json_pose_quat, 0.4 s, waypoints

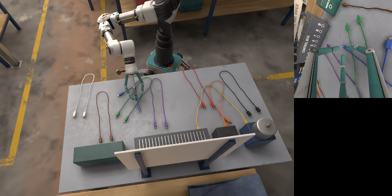R 145 -700 70, 44 -57 -69, -42 55 -72, 28, tips 0 -20 199, 17 10 200, -18 10 200. Base. Camera 506 -1121 1039, -27 40 -87, 88 47 -6
{"arm": {"position": [0.145, -0.700, 0.070], "rotation": [0.126, -0.294, 0.871, -0.372], "gripper": 0.028, "thumb": [0.000, -0.020, 0.199], "index": [0.017, 0.010, 0.200], "middle": [-0.018, 0.010, 0.200]}, "base": [0.000, 0.000, 0.000]}

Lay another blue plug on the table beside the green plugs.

{"arm": {"position": [0.158, -0.707, 0.042], "rotation": [0.123, -0.296, 0.874, -0.366], "index": [0.017, 0.011, 0.200], "middle": [-0.018, 0.011, 0.200]}}
